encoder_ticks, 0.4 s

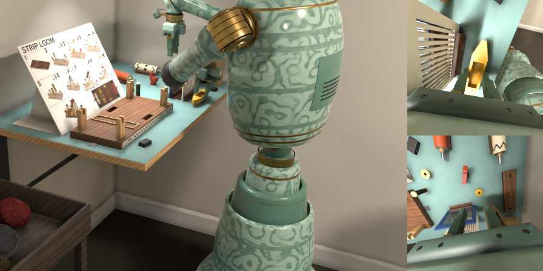R joints 74 19 -52 75 113 -142 -97, 579 -150 146, 0 -1 -100, 26 -97 0, 41. L joints 58 -7 -76 87 85 -132 55, 394 -100 31, 15 4 -99, -95 -25 -15, 31. Torso joints 288. Base. Camera -742 1544 741, 51 -76 -40, -81 -58 7
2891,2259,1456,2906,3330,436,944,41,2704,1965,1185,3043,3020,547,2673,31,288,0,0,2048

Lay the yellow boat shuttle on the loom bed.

2889,2259,1457,2904,3327,437,942,41,2887,2032,1172,3175,3311,464,2915,0,289,0,0,2048
